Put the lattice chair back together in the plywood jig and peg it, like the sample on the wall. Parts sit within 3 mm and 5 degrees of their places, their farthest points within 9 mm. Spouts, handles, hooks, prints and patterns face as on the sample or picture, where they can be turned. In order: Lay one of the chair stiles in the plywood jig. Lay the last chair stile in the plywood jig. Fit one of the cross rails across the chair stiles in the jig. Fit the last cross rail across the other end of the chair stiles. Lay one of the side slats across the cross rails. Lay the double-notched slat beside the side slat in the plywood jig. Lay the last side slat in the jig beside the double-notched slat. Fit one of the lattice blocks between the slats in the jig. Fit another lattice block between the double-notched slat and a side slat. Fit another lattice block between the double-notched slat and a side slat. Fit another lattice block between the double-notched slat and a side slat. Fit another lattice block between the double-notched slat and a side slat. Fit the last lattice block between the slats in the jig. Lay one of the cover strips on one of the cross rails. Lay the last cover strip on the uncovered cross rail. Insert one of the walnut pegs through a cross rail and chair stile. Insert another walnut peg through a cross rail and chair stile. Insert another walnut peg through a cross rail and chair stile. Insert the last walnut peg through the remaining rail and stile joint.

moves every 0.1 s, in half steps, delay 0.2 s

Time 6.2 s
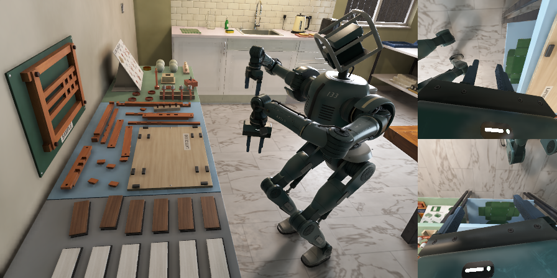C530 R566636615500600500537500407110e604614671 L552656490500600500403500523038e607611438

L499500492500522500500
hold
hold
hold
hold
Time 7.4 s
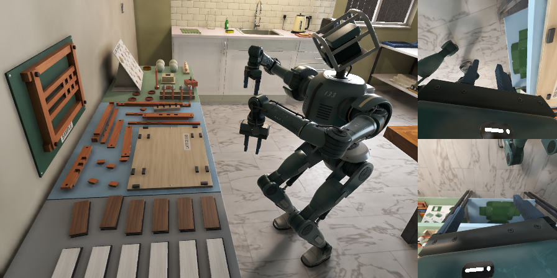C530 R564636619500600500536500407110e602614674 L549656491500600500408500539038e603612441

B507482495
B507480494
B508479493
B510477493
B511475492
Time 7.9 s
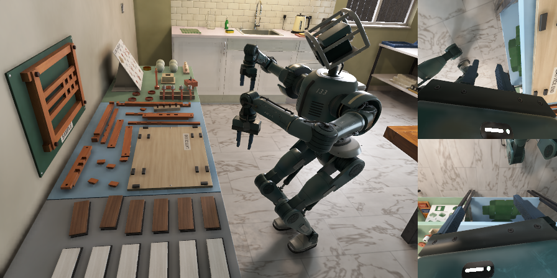C530 R558636629500600500534500406110e597614684 L540655502500600500409500541038e594612451

B511473491
B511471491
B512469491
B512468491
B513467490
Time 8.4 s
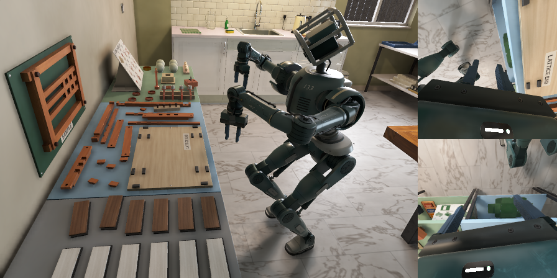C530 R550636643500600500531500405110e591614698 L528656516500600500410500544038e579612465

B513466489
B514465489
B515464489
B515463489
B515462488
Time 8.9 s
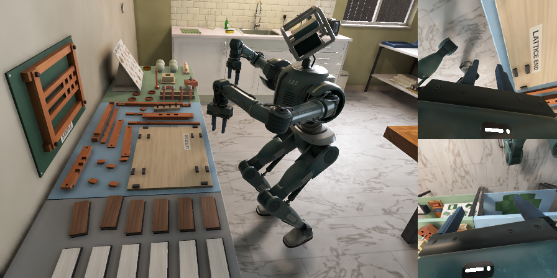C530 R540636662500600500527500404110e583614715 L514655537500600500412500547038e562612483

B515461488
B515461488
B515460488
B516460488
B516460488
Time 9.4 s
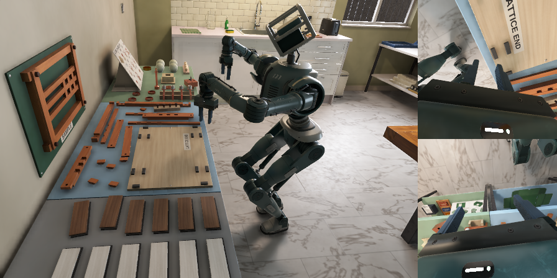C530 R530636687500600500522500403110e575614736 L496656563500600500414500552038e544612505

B516461488
B515461488
B515461488
B515461488
B515461488
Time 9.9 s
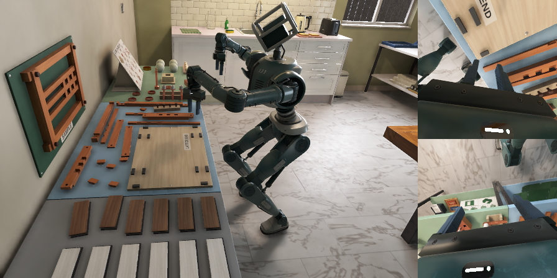C530 R521636708500600500518500402110e569614757 L483656585500600500417500555038e527612528

B515462488
B515463488
B514464489
B514465490
B514466490
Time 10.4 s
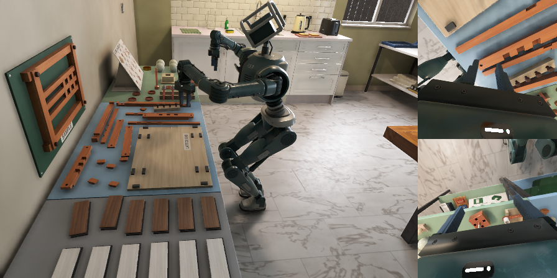C530 R513636733500600500513500401110e563614777 L468656612500600500420500559038e511612550

B513468490
B512469490
B511470491
B511472491
B511474492
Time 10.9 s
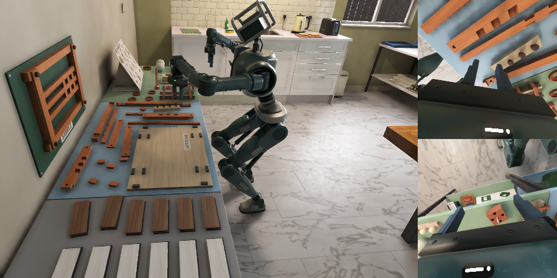C530 R507636752500600500509500400110e559614795 L458656634500600500422500562038e498612570

B510475492
B509477493
B508479494
B508481494
B507483495
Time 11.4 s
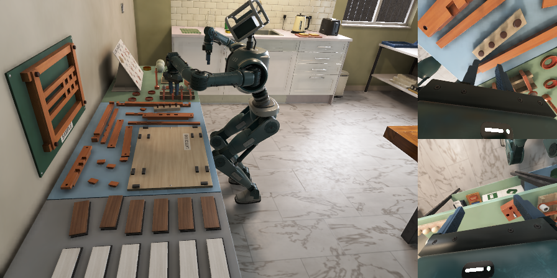C530 R504636766500600500507500400110e556614808 L452656649500600500424500565038e489612585

B506486496
B505488496
B504490496
B503492497
B502494499
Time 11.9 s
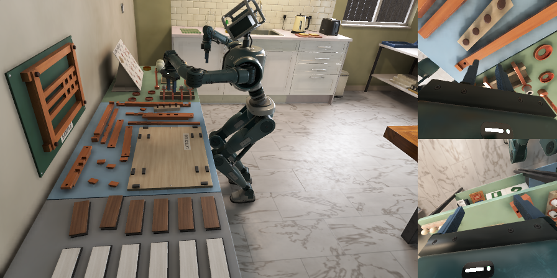C530 R501636776500600500505500400110e555614816 L447656659500600500425500566038e484612594

B502496499
hold
hold
hold
hold
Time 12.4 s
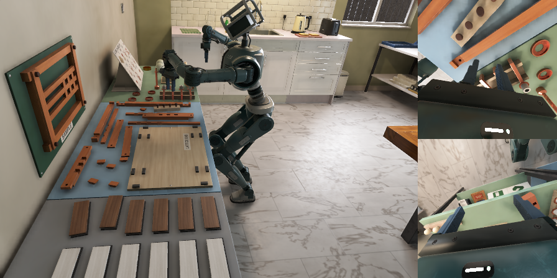C530 R501636778500600500504500400110e555614818 L446656662500600500425500566038e483612596

hold
L494500499500506500500
L487502496500516500500
L475504491500526500500
L460508487500534500500
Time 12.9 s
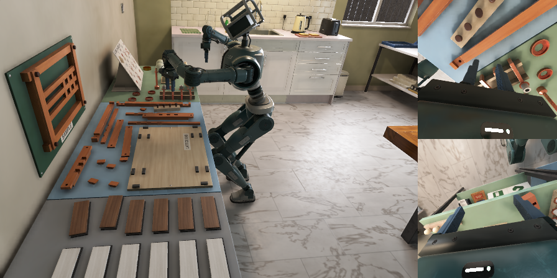C530 R501636778500600500504500400110e555614818 L444656661500600500431500572038e483612596

L454508486500538500500
L452508484500540500500
L452508484500540500500
L452510484500538500500
L452514484500538502500
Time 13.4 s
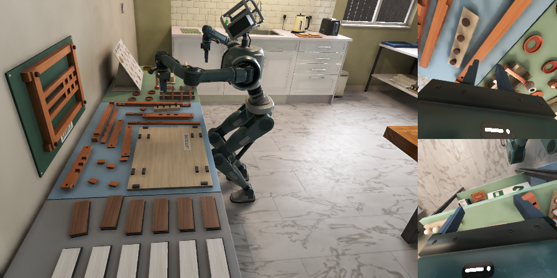C530 R501636778500600500504500400110e555614818 L431658657501600500461500592038e481612600

L452522484500538502500
L460542485500536500500
L470560490500530500500
L483552494500518502500
L494532499
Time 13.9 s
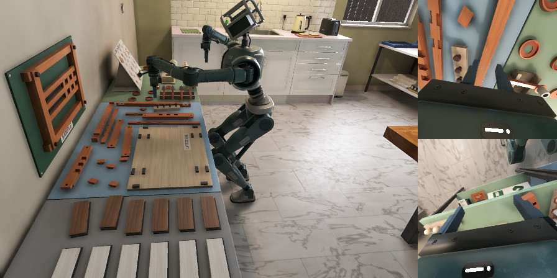C530 R501636778500600500504500400110e555614818 L421669653501600500492500600038e479616606

L500514500
L500504500500500500500
hold
hold
hold
L502502500
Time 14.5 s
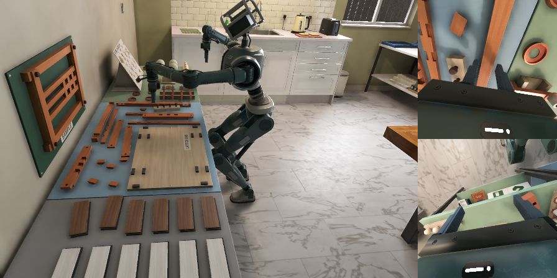C530 R501636778500600500504500400110e555614818 L420672653501600500493500600038e480619607

L502506502498502502500e501496496
L500520502e500502500
L500530500e502514500
L500530500e502512500
L500522500
L500510500
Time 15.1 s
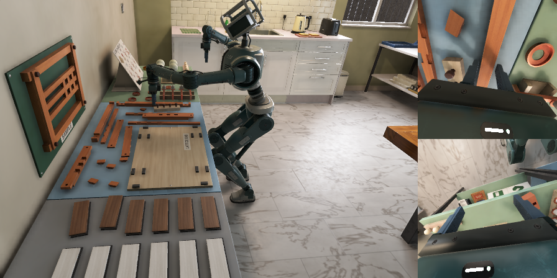C530 R501636778500600500504500400110e555614818 L421677653500600499494501600038e480620606

hold
hold
L500500500500500500480
hold
hold
hold
